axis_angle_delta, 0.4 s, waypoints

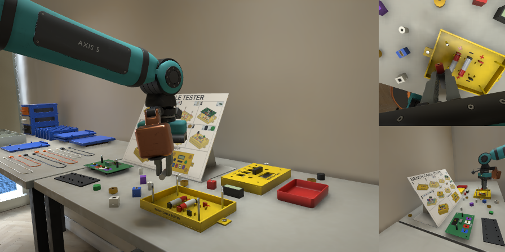R 515 68 87, 0 1 -100, 70 -72 -1, 13. Camera 160 -493 281, 61 78 -13, 79 -62 -3

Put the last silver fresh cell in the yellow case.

position: 2.4 -8.0 -2.4; rotation: -0.02 0.00 -1.00 32.9; gripper: 1.0
